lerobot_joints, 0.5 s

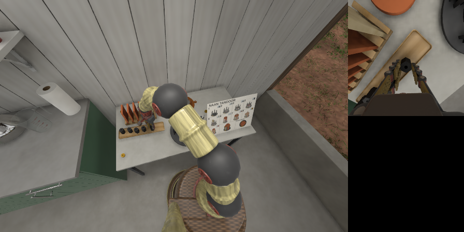R joints -41 28 32 83 0 36 74, 491 396 58, 0 0 -100, -55 -84 0, 32. Torso joints 186. Base. Camera 47 199 923, 54 1 -84, 3 -100 0
{"j1.pos": -40.8, "j2.pos": 28.4, "j3.pos": 32.4, "j4.pos": 82.6, "j5.pos": -0.4, "j6.pos": 36.2, "j7.pos": 74.1, "grip.pos": 24, "t1.pos": 185.9, "forward.pos": 0.0, "left.pos": 0.0, "turn_left.pos": 0.0}

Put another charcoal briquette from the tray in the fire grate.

{"j1.pos": -40.7, "j2.pos": 27.5, "j3.pos": 32.0, "j4.pos": 82.9, "j5.pos": -0.4, "j6.pos": 37.3, "j7.pos": 74.0, "grip.pos": 19, "t1.pos": 185.9, "forward.pos": 0.1, "left.pos": -0.1, "turn_left.pos": 0.0}
